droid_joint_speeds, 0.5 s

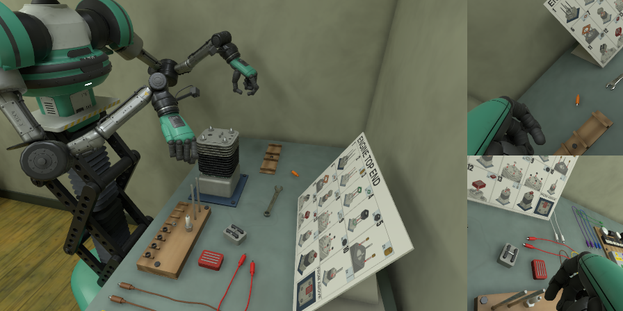R joints 24 12 -43 111 -14 -114 68, 429 -90 193, -4 -5 -100, 81 -59 0, 9, tips 18 30 106, 18 64 108, 7 44 74, -10 40 66, -22 39 60. L joints 22 41 -5 109 44 -84 7, 502 304 273, 0 0 -100, -98 18 0, 10, tips 18 -29 106, 17 -64 108, 6 -43 74, -10 -40 66, -22 -39 59. Torso joints 387. Base. Camera 747 -676 582, -25 83 -49, 96 28 -1

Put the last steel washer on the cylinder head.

[-0.40, -0.09, 0.23, -0.21, -0.36, 0.08, 0.45, 0.90, 0.000, 0.000, 0.000, 0.000, 0.000, 0.000, 0.000, 0.000, 0.000, 0.000, 0.000, 0.000, 0.000, 0.000, 0.000, 0.00, 0.00, 0.00, 0.00, 0.00, 0.00, 0.00, 0.90, 0.000, 0.000, 0.000, 0.000, 0.000, 0.000, 0.000, 0.000, 0.000, 0.000, 0.000, 0.000, 0.000, 0.000, 0.000, -0.001, 0.000, 0.000, 0.000]
